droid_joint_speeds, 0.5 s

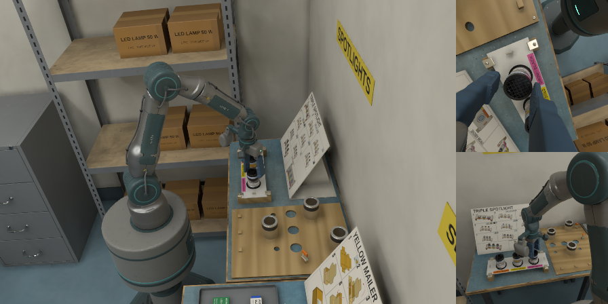R joints -19 17 120 5 47 -33, 434 155 105, -7 4 -100, -75 66 8, 57. Torso joints 101. Base. Camera 389 -1159 1183, -2 80 -60, 99 -5 -10

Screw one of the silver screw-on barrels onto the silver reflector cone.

[0.23, -0.13, 0.01, -0.05, 0.12, -0.38, 0.24, 0.000, 0.000, 0.000, 0.000]
